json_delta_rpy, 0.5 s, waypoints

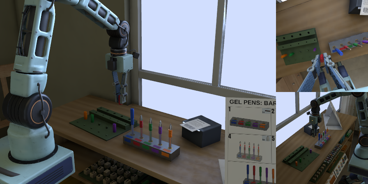R 455 -22 178, 1 0 -100, -10 -100 0, 13. Camera -509 -759 644, 78 52 -34, 56 -83 -1

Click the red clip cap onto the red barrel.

{"arm": {"position": {"x": -18.5, "y": -98.8, "z": 19.0}, "rotation": {"roll": -0.1, "pitch": 0.3, "yaw": 3.3}, "grip": 0.00}}
